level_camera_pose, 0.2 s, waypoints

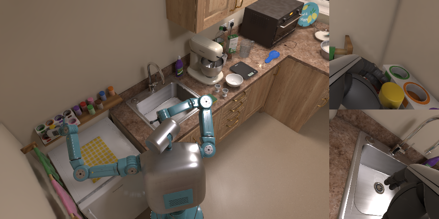R -111 1325 1046, 0 100 0, -20 0 98, 96, tips 15 -12 123, 21 106 124, 4 106 125. L -846 1255 963, -47 55 69, 83 0 56, 54, tips 15 -12 125, 21 -80 126, 4 -81 125. Base. Camera 2399, -5 75 66, 100 6 0
R472831512500600500480500598096t500500500i500500500m500500500 L289814491453555569583500556054t500500500i500500500m500500500 B500500500

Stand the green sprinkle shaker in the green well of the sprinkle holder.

R472831511 L289814491453554570583500556053t500499500
